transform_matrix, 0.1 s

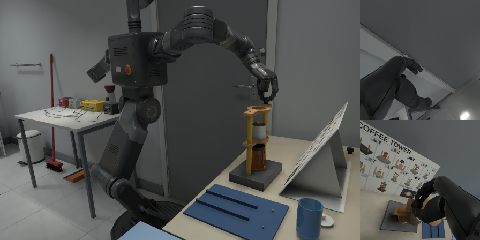R 200 -590 309, 1 -1 -100, -7 -100 0, 20, tips 14 29 124, 24 63 125, 5 64 126, -10 42 56, -22 42 51. L 323 426 345, 0 0 -100, -100 -10 0, 70, tips 15 -4 124, 24 -89 126, 6 -90 126, -10 -40 66, -22 -39 59. Base. Camera -683 -1126 503, 61 75 -27, 76 -64 -5
right matrix: 0.997 -0.074 0.011 0.200 -0.074 -0.997 -0.005 -0.590 0.011 0.004 -1.000 0.309; gripper: 0.020; thumb: 0.014 0.029 0.124; index: 0.024 0.063 0.125; middle: 0.005 0.064 0.126; ring: -0.010 0.042 0.056; little: -0.022 0.042 0.051
left matrix: 0.100 -0.995 0.004 0.323 -0.995 -0.100 -0.001 0.426 0.001 -0.004 -1.000 0.345; gripper: 0.070; thumb: 0.015 -0.004 0.124; index: 0.024 -0.089 0.126; middle: 0.006 -0.090 0.126; ring: -0.010 -0.040 0.066; little: -0.022 -0.039 0.059
base: 0.000 0.000 0.000

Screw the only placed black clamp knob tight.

right matrix: 0.851 -0.526 0.000 0.200 -0.526 -0.851 -0.005 -0.589 0.003 0.004 -1.000 0.310; gripper: 0.005; thumb: 0.017 0.044 0.120; index: 0.022 0.056 0.123; middle: 0.005 0.055 0.123; ring: -0.010 0.043 0.055
left matrix: 0.100 -0.995 0.004 0.323 -0.995 -0.100 -0.001 0.426 0.001 -0.003 -1.000 0.345; gripper: 0.071; ring: -0.010 -0.040 0.065; little: -0.021 -0.039 0.059
